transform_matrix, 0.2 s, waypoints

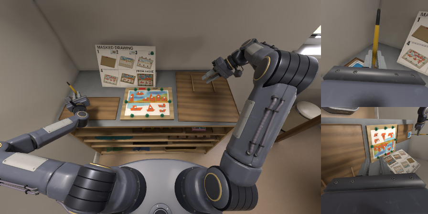R 560 -245 271, -1 64 -77, -1 77 64, 28. L 564 525 141, 87 48 -12, 49 -87 1, 12. Base. Head 0 56. Camera 44 1 769, 56 0 -83, 0 -100 0
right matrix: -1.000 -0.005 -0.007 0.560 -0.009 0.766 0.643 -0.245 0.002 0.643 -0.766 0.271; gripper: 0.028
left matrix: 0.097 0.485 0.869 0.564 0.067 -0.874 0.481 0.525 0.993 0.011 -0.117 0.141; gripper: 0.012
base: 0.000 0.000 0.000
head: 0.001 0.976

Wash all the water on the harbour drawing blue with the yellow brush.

right matrix: -1.000 -0.005 -0.007 0.559 -0.009 0.765 0.643 -0.245 0.002 0.643 -0.765 0.271
left matrix: 0.103 0.408 0.907 0.558 0.069 -0.913 0.403 0.474 0.992 0.021 -0.123 0.141; gripper: 0.000
head: 0.002 0.976
